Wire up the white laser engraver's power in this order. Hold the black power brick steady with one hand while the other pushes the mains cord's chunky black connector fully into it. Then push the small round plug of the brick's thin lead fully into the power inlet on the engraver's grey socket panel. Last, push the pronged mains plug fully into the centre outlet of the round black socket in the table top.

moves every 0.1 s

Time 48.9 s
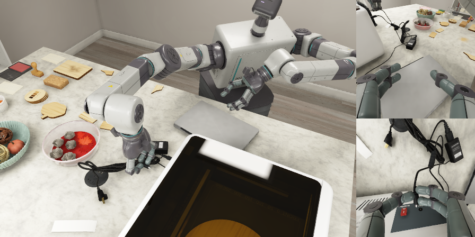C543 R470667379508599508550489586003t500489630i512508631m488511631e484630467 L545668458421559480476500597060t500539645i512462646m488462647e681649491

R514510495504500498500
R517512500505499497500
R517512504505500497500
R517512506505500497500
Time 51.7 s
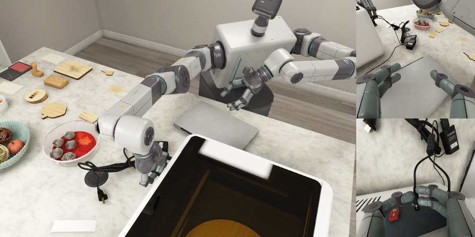C543 R479675378514597519549476584003t500489630i512508631m488511631e493642457 L545668458421559481476500597060t500539645i512462646m488462647e681649491

hold
hold
Rt500516487m500487493
hold
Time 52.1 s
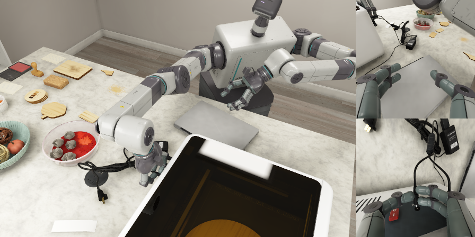C543 R479675378514597519549476584003t500489630i512508631m488511631e493642457 L545668458421559480476500597060t500539645i512462646m488462647e681649491

R504499504
R507500503
R510500502500499501500
R511500502
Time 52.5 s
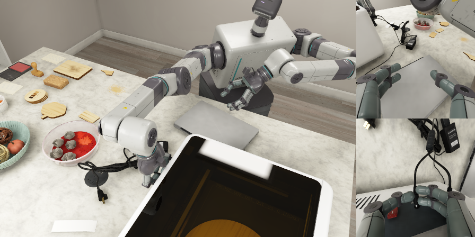C543 R481675377513597520548476584003t500489630i512508631m488511631e494643456 L545668458421559481476500597060t500539645i512462646m488462647e681649491

R510500502
R508500502e503502498 Le499503500
R507499502e502500499 Le499503500
R507499502e502498501
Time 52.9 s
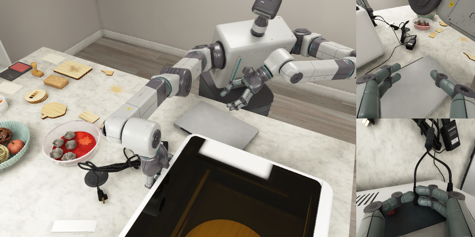C543 R483676376513597520548476584003t500489630i512508631m488511631e495643455 L545668458421559481476500597060t500539645i512462646m488462647e681649491

Re503497501
R505498503e503493501
Re504493501
R504498504
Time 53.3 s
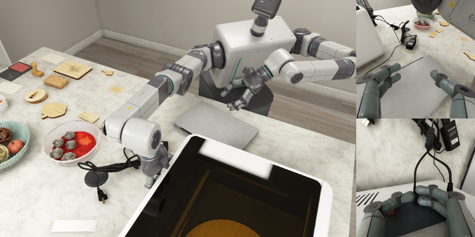C543 R483676376513597520548476584003t500489630i512508631m488511631e496640456 L545668458421559480476500597060t500539645i512462646m488462647e681650491

R503498505
R502498505e501493501 L500498502
R502498505e500499500
Re500504498 L500498502
